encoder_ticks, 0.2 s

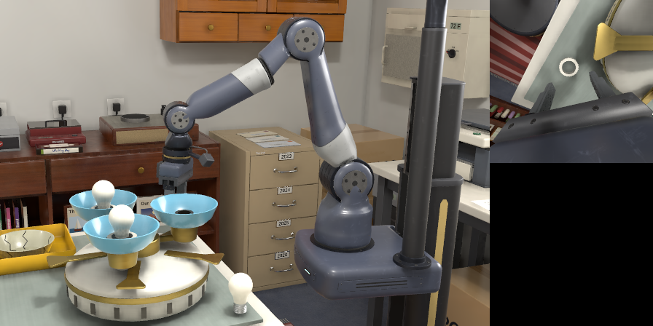R joints 0 26 91 1 60 24, 489 7 121, 5 2 -100, 42 91 4, 70. Torso joints 412. Base. Camera 609 1423 606, -19 -95 -25, -98 19 2
2045,2348,3087,2064,2726,2325,70,412,0,0,2048

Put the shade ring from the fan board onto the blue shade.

2043,2399,3092,2049,2694,2528,70,412,0,0,2048
